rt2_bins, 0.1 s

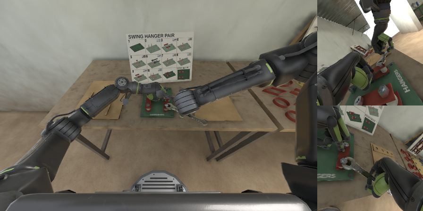R 409 -126 31, 1 -2 -100, 86 -51 2, 4, tips 17 33 107, 18 60 108, 6 43 70, -10 41 62, -21 40 56. L 490 -27 43, 0 -62 -79, 0 79 -62, 0, tips 21 -44 80, 17 -50 125, 6 -44 74, -10 -40 66, -23 -39 60. Base. Head 0 50. Camera 97 2 463, 64 0 -76, 0 -100 0

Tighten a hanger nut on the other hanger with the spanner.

0 127 127 128 128 128 128 255 128 128 128 128 128 128 128 128 128 128 128 128 128 128 128 128 128 128 128 128 128 255 128 128 128 128 129 128 128 128 128 128 128 128 128 128 128 128 128 128 128 128
